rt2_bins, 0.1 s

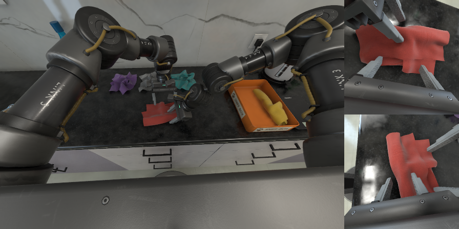R 441 -16 28, 11 53 -84, 97 13 21, 51. L 534 13 32, -36 0 -93, -3 100 1, 100. Base. Head -3 56. Camera 121 -4 521, 56 -3 -83, -5 -100 0

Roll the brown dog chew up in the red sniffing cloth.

0 128 128 128 128 128 128 146 128 128 126 128 128 128 24 128 128 128 128 128
